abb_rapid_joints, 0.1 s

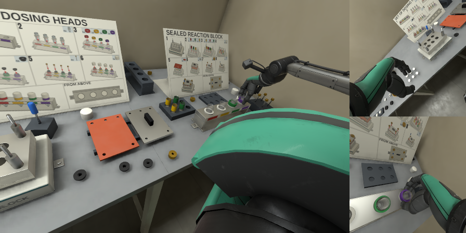R joints 82 138 -83 99 85 -48 33, 182 -756 83, 0 0 -100, 43 -90 0, 34, tips 15 22 124, 24 71 125, 6 72 125, -10 43 56, -22 42 51. L joints 101 86 -49 125 107 -84 10, 412 260 248, 0 0 -100, -83 56 0, 37, tips 15 -21 124, 23 -73 126, 6 -73 125, -10 -40 66, -22 -39 60. Torso joints 161. Base. Head -55 32. Camera 154 -74 391, 35 -69 -63, -80 -57 19
T_ROB_R: MoveAbsJ [82.1,138.4,-82.9,98.5,85.1,-47.7,33.4], vmax, fine, tool0;
T_ROB_R: g_MoveTo 34.3;
T_ROB_R: Set_thumb [14.7,22.0,124.1];
T_ROB_R: Set_index [23.9,71.1,125.5];
T_ROB_R: Set_middle [6.4,71.6,125.0];
T_ROB_R: Set_ring [-10.3,43.0,55.7];
T_ROB_R: Set_little [-21.9,41.9,51.2];
T_ROB_L: MoveAbsJ [101.0,85.7,-49.4,125.0,106.8,-84.2,10.2], vmax, fine, tool0;
T_ROB_L: g_MoveTo 37.4;
T_ROB_L: Set_thumb [14.9,-20.8,124.3];
T_ROB_L: Set_index [23.3,-73.4,125.6];
T_ROB_L: Set_middle [6.2,-73.0,125.0];
T_ROB_L: Set_ring [-10.2,-40.4,66.0];
T_ROB_L: Set_little [-21.6,-39.1,59.8];
Set_torso [161.0];
Set_base [0.0,0.0,0.0];
Set_head [-55.0,32.2];

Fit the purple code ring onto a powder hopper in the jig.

T_ROB_R: MoveAbsJ [81.7,138.8,-80.6,98.1,86.6,-49.6,32.1], vmax, fine, tool0;
T_ROB_R: g_MoveTo 42.9;
T_ROB_R: Set_thumb [14.7,17.0,124.1];
T_ROB_R: Set_index [23.9,77.1,125.5];
T_ROB_R: Set_middle [6.4,77.6,125.0];
T_ROB_R: Set_ring [-10.4,41.0,57.7];
T_ROB_R: Set_little [-21.9,40.9,53.2];
T_ROB_L: MoveAbsJ [101.0,85.5,-49.3,124.7,106.8,-84.5,10.2], vmax, fine, tool0;
T_ROB_L: g_MoveTo 37.6;
T_ROB_L: Set_thumb [15.0,-20.7,124.3];
T_ROB_L: Set_index [23.7,-73.0,125.5];
T_ROB_L: Set_middle [6.2,-73.1,125.0];
T_ROB_L: Set_ring [-10.3,-40.7,65.9];
T_ROB_L: Set_little [-20.7,-39.1,59.1];
